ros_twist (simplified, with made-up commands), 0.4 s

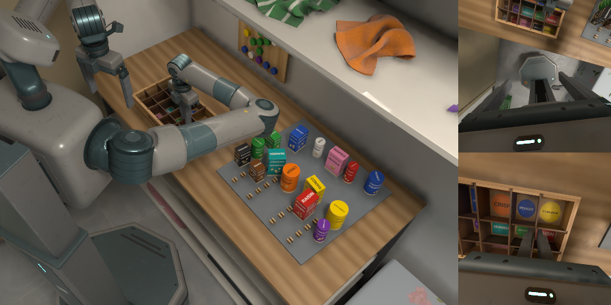R 520 -86 57, 0 0 -100, -39 -92 0, 14. L 284 11 339, 0 0 -100, 0 -100 0, 128. Base. Camera -333 -711 1177, 55 28 -79, 46 -89 0

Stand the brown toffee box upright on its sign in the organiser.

right_twist: {linear: {x: -0.012, y: -0.038, z: 0.116}, angular: {x: 0.00, y: 0.00, z: 0.00}}
right_gripper: {position: 0.014}
left_twist: {linear: {x: 0.000, y: 0.000, z: 0.000}, angular: {x: 0.00, y: 0.00, z: 0.00}}
left_gripper: {position: 0.128}
cmd_vel: {linear: {x: 0.000, y: 0.000}, angular: {z: 0.000}}
